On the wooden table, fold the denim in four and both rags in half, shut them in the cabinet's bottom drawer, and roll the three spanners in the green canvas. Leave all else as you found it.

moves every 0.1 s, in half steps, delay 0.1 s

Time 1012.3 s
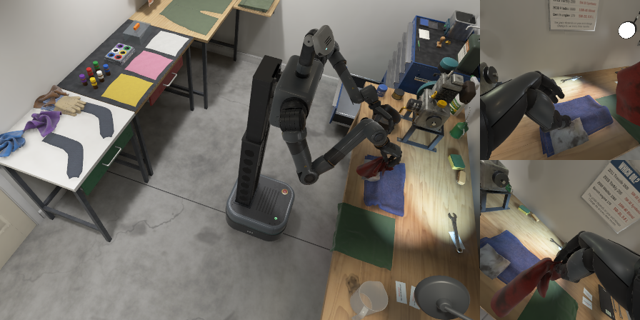C553 R701794474514599498598486488000t515546620i525559624m506560624r487555621e609813464 L718816536489575435407515533040t517481623i526426625m506425625r485425621e654772652

R512496502502478498500 L505508489489502506500
R512496500500478498500 L505508491489502506500
R512496500500478500500 L505508491489502508500
R514498502500478500500 L505508491489502508500
R514498502500478500500 L505508491489502508500
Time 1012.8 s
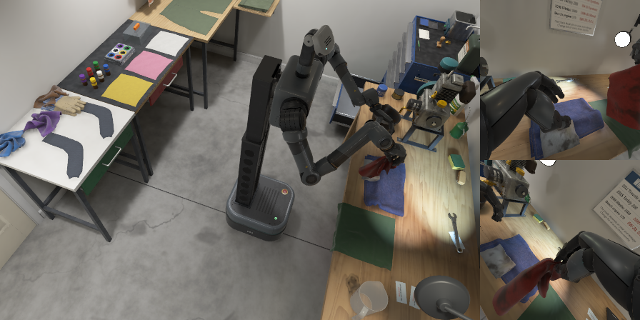C553 R704793474514599501599486509000t515546620i525559624m506560624r487555621e612811462 L719818533483567428407512533040t517482623i526425625m506425625r485425621e656774650

R514498502500478500500 L505508489489502506500
R512496500502478498500 L505508489487502506500
R512496500502478498500 L503508492489504508500
R514496500500478500500 L503508490489504508500
R514496502500478500500 L505508489489502508500
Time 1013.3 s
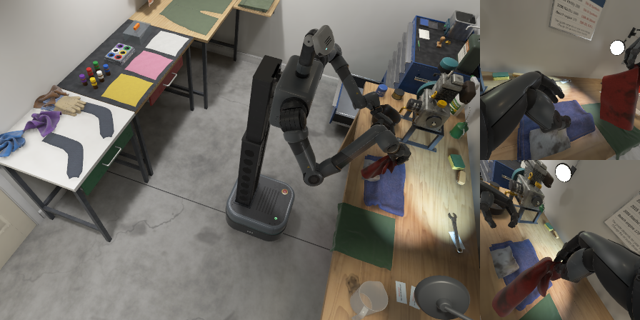C553 R708793475514599504594486530000t515546620i525559624m506560624r487555621e615808460 L720820531477558422407510535040t517482623i526425625m506425625r485425621e659775648

R514498502500478500500 L505510489489502508500
R514496502500478500500 L505508491489502506500
R512496502500478500500 L503508492489502506500
R512496502502478500500 L503508490487502508500
R512496500502478500500 L505508489489502508500
